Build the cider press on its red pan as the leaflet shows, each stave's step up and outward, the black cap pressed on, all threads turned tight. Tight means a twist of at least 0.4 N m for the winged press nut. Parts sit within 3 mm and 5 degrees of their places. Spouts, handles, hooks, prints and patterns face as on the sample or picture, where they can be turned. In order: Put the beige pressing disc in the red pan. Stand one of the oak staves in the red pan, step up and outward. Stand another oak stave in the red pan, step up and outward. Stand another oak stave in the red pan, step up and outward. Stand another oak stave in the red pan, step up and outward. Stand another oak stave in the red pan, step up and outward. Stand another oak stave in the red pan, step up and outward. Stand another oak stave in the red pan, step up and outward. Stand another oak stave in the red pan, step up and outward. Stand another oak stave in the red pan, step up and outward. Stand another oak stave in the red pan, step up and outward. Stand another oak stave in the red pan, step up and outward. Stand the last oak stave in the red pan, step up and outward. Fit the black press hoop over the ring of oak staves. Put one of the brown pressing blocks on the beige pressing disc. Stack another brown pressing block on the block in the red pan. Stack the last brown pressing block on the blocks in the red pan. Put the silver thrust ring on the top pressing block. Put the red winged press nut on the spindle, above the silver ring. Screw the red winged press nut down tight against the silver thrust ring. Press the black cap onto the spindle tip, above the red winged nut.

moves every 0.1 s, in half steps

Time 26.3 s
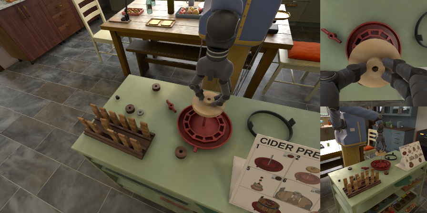C550 R538610350501600499590499457028t500475676i515526678m485526678e468489429

R503508502
R502506501
R502504501
hold
hold
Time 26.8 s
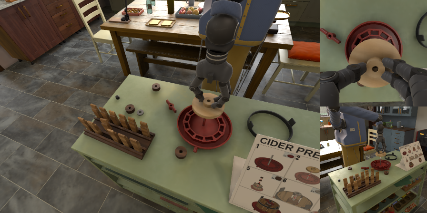C550 R538612350501600499590499457028t500475676i515526678m485526678e468491428

hold
R503516502
R502538501
R502558501e498536482
R502566501e499540480
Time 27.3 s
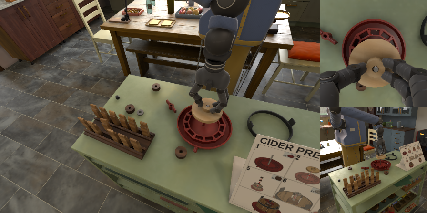C550 R538622350501600499590499457028t500476676i515526678m485527678e467495426

R503568502t500517494i500485495m500484495e498544479
R502566501e497546480
R502562501e496546482
R502560501e497546483
R502552501e496538488
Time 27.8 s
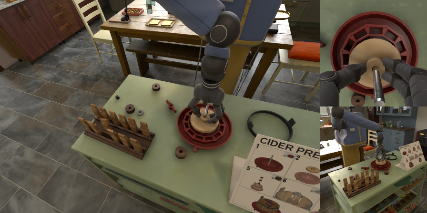C550 R538640350501600499590499457028t500476676i515526678m485526678e467506421

R503544502e498534489
R502530501e503524490
R502518501
R503506502
hold
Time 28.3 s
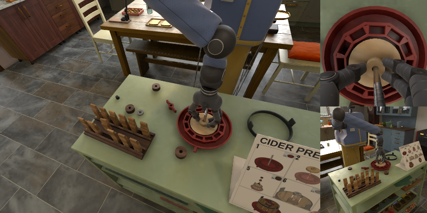C550 R538647350501600499590499457028t500475676i515526678m485526678e467511419

R502496501
hold
R502498501t500513496i500489497m500488497
Rt500504499i500496499m500496499
R502496501t500499500i500501500m500501500
Rt500498500i500502500m500502500
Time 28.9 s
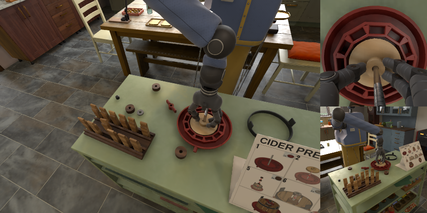C550 R538647350501600499590499457032t500474677i515528678m485528678e467511419

Rt500498500i500502500m500502500
hold
hold
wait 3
R503480500
R503460500
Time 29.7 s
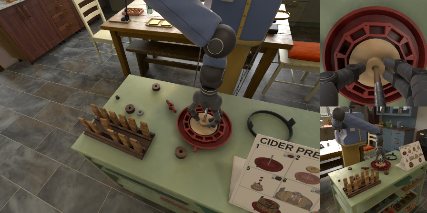C550 R538646350501600499590499457035t500472677i515529678m485530678e467510419

R503434502t500499500
R505414503t500498500m500499500e501452520
R502400501t500497500e503440524
R502400501e503444524
R493408500500504500500e499452526
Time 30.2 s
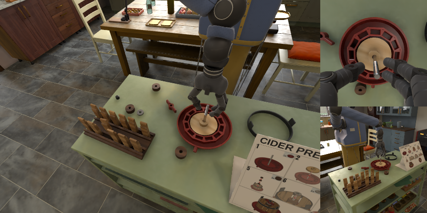C550 R538623350501600498590498457037t500470677i515529678m485529678e467496425

R477420501502510501500e491462530
R450440499500522500500e475478536
R423460497501532498500e461494541
R406478497501536498500e453506543
R404490498500536500500e451516541
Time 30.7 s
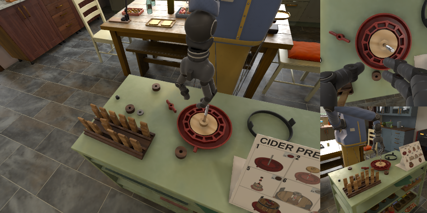C550 R522609350501600498578498438037t500469677i515529678m485529678e459491436

R402498497500536500500e455518539
R404504498500536500500e459518537
R405504499499538502500
R404504498499538502500
R404506498498536499500
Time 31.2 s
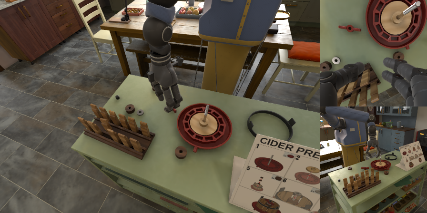C550 R495610349501600497552497415037t500469677i515529678m485529678e447496447

R404506498498536499500e469520530
R402504500499538502500
R405504499499536502500
R405504499499536502500
R404506498499536502500e480520518
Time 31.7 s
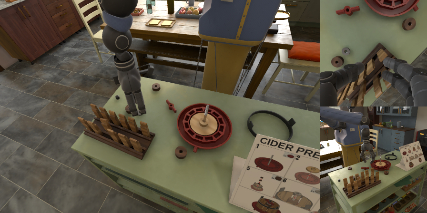C550 R465613348501600496516496401037t500469677i515529678m485529678e438502456

R402506497499538502500e484518516
R406506497499536502500e485522511
R405510499499536502500e486524510
R405512499498536503500
R413518498498538503500
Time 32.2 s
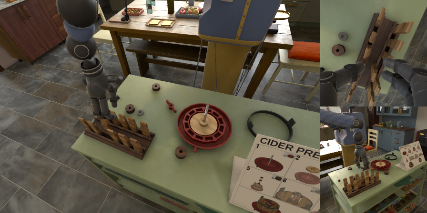C550 R441616347499600495485495401037t500469677i515529678m485529678e435506459

R427524500499536502500
R451524500499528502500
R477520501499520502500
R494510501
R502500501499502502500
